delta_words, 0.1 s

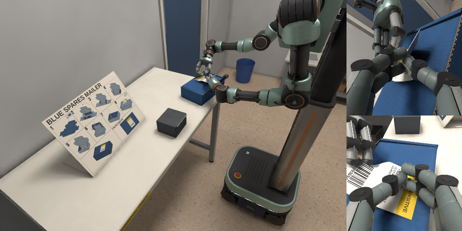R 135 640 1146, -38 37 -85, -91 0 41, 0, tips 0 -4 144, 12 4 146, -12 5 146. L 183 635 1082, -12 18 98, 61 79 -7, 0, tips 0 6 144, 12 -4 146, -12 -5 145. Base. Camera 750, -4 64 76, 100 6 0

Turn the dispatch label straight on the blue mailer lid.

R left 13 down 2 near 15 tipaway 0t500501499i500499499m500500500 L left 1t500486492i500511495m500511495 B500500500
